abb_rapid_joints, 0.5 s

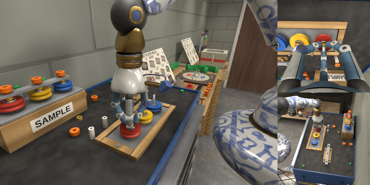R joints -1 32 46 101 -26 58 -4, 430 269 53, 0 0 -100, 48 88 0, 14, tips 0 -15 147, 14 8 147, -13 7 147. Torso joints 574. Base. Camera 234 569 295, 45 -79 -41, -87 -50 1
MoveAbsJ [-1.3,31.9,46.0,101.3,-26.4,58.2,-3.9], vmax, fine, tool0;
g_MoveTo 14.5;
Set_thumb [0.0,-15.1,147.4];
Set_index [13.5,7.7,147.2];
Set_middle [-13.1,7.5,147.2];
Set_torso [574.4];
Set_base [0.0,0.0,0.0];

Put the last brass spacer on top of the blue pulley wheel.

MoveAbsJ [-1.1,31.2,46.3,100.7,-25.6,59.2,-3.9], vmax, fine, tool0;
g_MoveTo 25.0;
Set_thumb [0.0,-20.8,146.5];
Set_index [18.9,10.6,146.2];
Set_middle [-18.5,10.4,146.2];
Set_base [0.0,0.2,0.0];
